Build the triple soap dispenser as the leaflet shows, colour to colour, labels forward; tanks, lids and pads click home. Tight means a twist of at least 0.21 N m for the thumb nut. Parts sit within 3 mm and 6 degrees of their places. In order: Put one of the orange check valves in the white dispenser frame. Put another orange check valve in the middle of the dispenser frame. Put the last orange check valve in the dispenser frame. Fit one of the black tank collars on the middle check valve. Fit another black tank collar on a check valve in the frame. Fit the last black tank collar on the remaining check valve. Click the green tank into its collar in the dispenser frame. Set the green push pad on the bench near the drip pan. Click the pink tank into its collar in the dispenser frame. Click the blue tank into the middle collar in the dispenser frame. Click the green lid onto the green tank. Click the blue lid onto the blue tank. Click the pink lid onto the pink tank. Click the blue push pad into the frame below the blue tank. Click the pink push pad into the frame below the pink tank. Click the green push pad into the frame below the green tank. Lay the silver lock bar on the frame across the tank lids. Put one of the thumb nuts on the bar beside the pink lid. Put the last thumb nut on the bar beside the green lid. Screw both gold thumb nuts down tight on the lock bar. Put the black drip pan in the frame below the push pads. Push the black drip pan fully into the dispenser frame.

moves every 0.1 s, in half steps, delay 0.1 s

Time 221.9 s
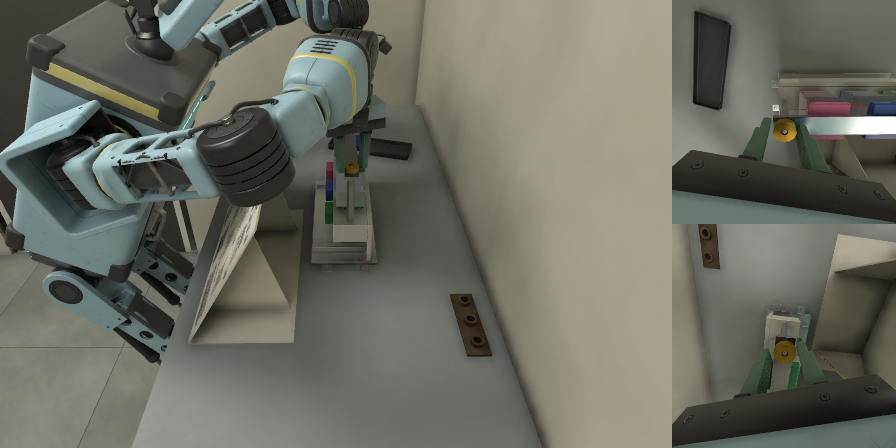C537 R508614444500600500410500456036e473570376 L506616520500600500486500401036e465568585

R500500500499392502500e504510501 L500498500500392500500
R499500502500392500500 L500500500500392500500
R500500500500394500500 L500500500498392499500e492482498
R500500500500392500500 L501500498498392499500
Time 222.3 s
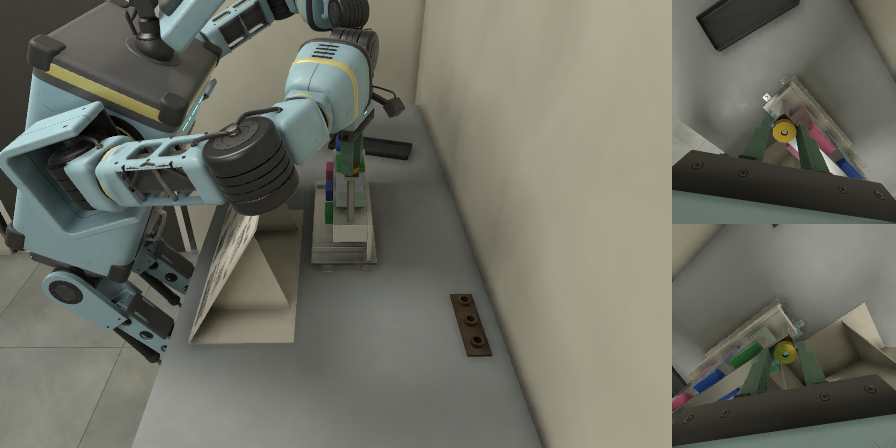C537 R508614444500600500471500404036e474573376 L506616520500600500564500423036e464565584

R500500500500392500500 L501500498500394500500e493480496
R500500500498394499500 L500500500499394502500
R500500500498394499500 L500498500500394500500e491478495
R500502500500426500500 L500500500500426500500
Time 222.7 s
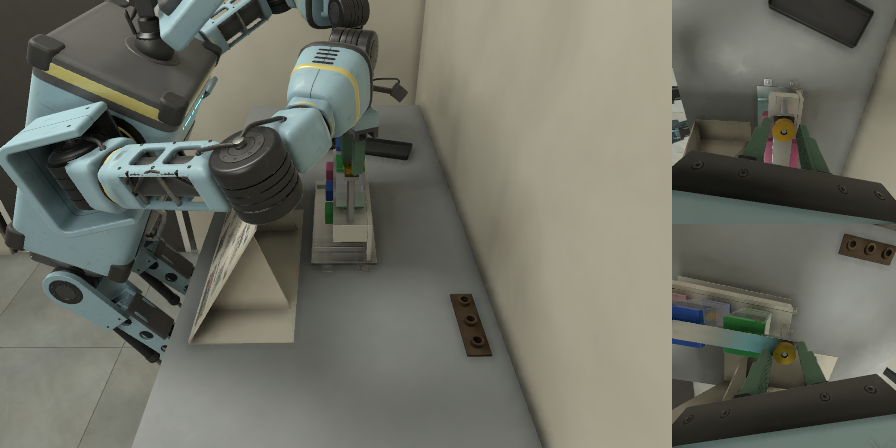C537 R508614444500600500550500414036e475577377 L506616519499600500600501494036e462560583

R500500500500470500500 L500500500500470500500
hold
R500500500500500500483 L500500500500500500483
R500500500
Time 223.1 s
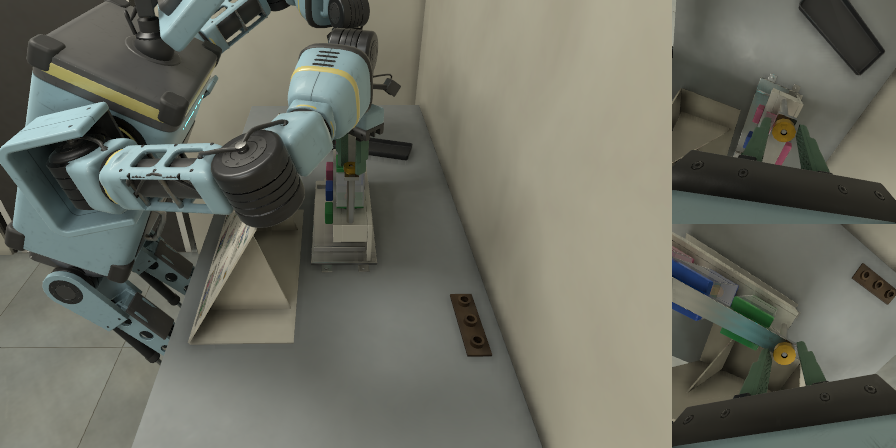C537 R508614444500600500569500428036e476578377 L506616520499600500598500518036e462558582

hold
hold
hold
hold
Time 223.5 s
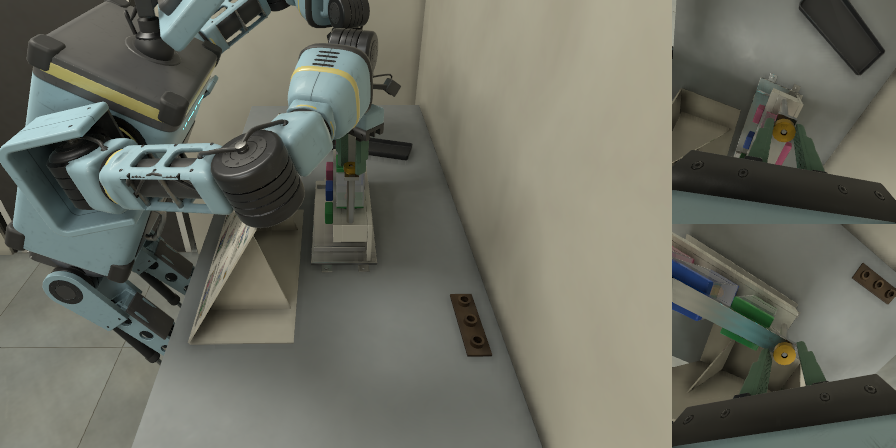C537 R508614444500600500569500428036e476578377 L506616520499600500598501518028e462558582

hold
hold
hold
R500500500500532500500 L500500500500532500500
R500500500500576500500e496488499 L500500500500578500500
